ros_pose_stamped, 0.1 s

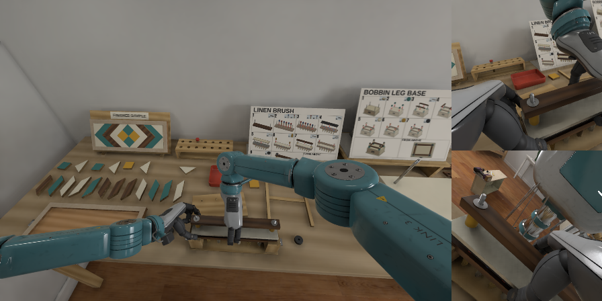R 389 -9 855, 0 0 -100, -100 0 0, 54, tips 15 12 124, 21 80 125, 4 80 125. L 392 116 858, 1 -58 -82, -100 -1 0, 37, tips 15 -11 125, 15 -82 126, 6 -44 75. Base. Camera 133 4 1426, 74 4 -67, 5 -100 0
right_pose: {position: {x: 0.3886, y: -0.0090, z: 0.8547}, orientation: {x: 0.707, y: -0.707, z: 0.000, w: 0.001}}
right_gripper: {position: 0.0535}
right_thumb: {thumb_x: 0.0152, thumb_y: 0.0118, thumb_z: 0.1242}
right_index: {index_x: 0.0210, index_y: 0.0801, index_z: 0.1253}
right_middle: {middle_x: 0.0039, middle_y: 0.0805, middle_z: 0.1252}
left_pose: {position: {x: 0.3922, y: 0.1158, z: 0.8579}, orientation: {x: 0.677, y: -0.672, z: 0.216, w: 0.211}}
left_gripper: {position: 0.0373}
left_thumb: {thumb_x: 0.0153, thumb_y: -0.0107, thumb_z: 0.1245}
left_index: {index_x: 0.0154, index_y: -0.0824, index_z: 0.1258}
left_middle: {middle_x: 0.0061, middle_y: -0.0435, middle_z: 0.0746}
base: {forward: 0.0000, left: 0.0000, turn_left: 0.000}

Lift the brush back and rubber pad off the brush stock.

right_pose: {position: {x: 0.3878, y: -0.0084, z: 0.8549}, orientation: {x: 0.707, y: -0.707, z: 0.000, w: 0.001}}
right_gripper: {position: 0.0394}
right_thumb: {thumb_x: 0.0152, thumb_y: 0.0169, thumb_z: 0.1242}
right_index: {index_x: 0.0210, index_y: 0.0806, index_z: 0.1253}
right_middle: {middle_x: 0.0038, middle_y: 0.0834, middle_z: 0.1253}
left_pose: {position: {x: 0.3923, y: 0.1161, z: 0.8580}, orientation: {x: 0.677, y: -0.672, z: 0.216, w: 0.210}}
left_gripper: {position: 0.0347}
left_thumb: {thumb_x: 0.0153, thumb_y: -0.0109, thumb_z: 0.1245}
left_index: {index_x: 0.0154, index_y: -0.0763, index_z: 0.1258}
left_middle: {middle_x: 0.0061, middle_y: -0.0436, middle_z: 0.0741}
base: {forward: -0.0001, left: 0.0000, turn_left: 0.000}
